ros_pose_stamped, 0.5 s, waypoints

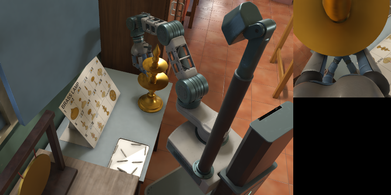R 574 32 214, -47 0 -88, 61 72 -33, 10, tips 0 -17 157, 16 0 157, 0 11 155, -10 0 155. Base. Camera -376 748 1217, 55 -43 -72, -56 -83 7
pose: {position: {x: 0.5735, y: 0.0323, z: 0.2136}, orientation: {x: -0.366, y: -0.898, z: 0.093, w: 0.226}}
gripper: {position: 0.0095}
thumb: {thumb_x: 0.0000, thumb_y: -0.0171, thumb_z: 0.1573}
index: {index_x: 0.0165, index_y: 0.0000, index_z: 0.1573}
middle: {middle_x: 0.0000, middle_y: 0.0114, middle_z: 0.1547}
ring: {ring_x: -0.0098, ring_y: 0.0000, ring_z: 0.1546}
base: {forward: 0.0000, left: 0.0000, turn_left: 0.000}

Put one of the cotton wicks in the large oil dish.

pose: {position: {x: 0.5745, y: 0.0314, z: 0.2129}, orientation: {x: -0.365, y: -0.898, z: 0.093, w: 0.226}}
gripper: {position: 0.0141}
thumb: {thumb_x: 0.0000, thumb_y: -0.0173, thumb_z: 0.1574}
index: {index_x: 0.0168, index_y: 0.0000, index_z: 0.1574}
middle: {middle_x: 0.0000, middle_y: 0.0164, middle_z: 0.1547}
ring: {ring_x: -0.0148, ring_y: 0.0000, ring_z: 0.1546}
base: {forward: 0.0010, left: 0.0000, turn_left: -0.001}
